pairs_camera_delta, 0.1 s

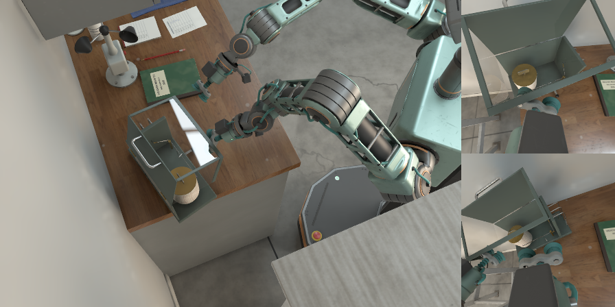R -93 -178 1401, -68 67 31, -45 -71 54, 40. L -62 -31 1372, -77 37 52, -5 -85 52, 40. Camera 1493, -2 -41 -91

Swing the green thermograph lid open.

R: position x=+7 y=-17 z=+2 rotation rx=+0.1 ry=+0.2 rz=-0.3 | L: position x=-23 y=-1 z=-40 rotation rx=+0.3 ry=-2.4 rz=-3.9
